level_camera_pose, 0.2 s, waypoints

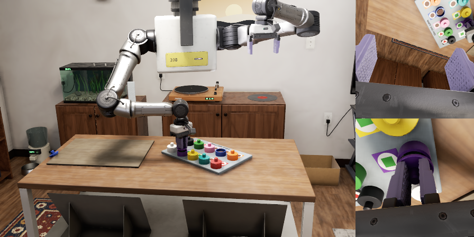R -2 636 1625, 0 100 0, -77 0 -63, 15. L 336 203 1526, 0 100 0, -100 0 -6, 94. Base. Camera 705, -1 30 95, 100 3 0
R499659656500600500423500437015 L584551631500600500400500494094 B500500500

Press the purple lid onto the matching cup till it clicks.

R500662657501600500423500437008
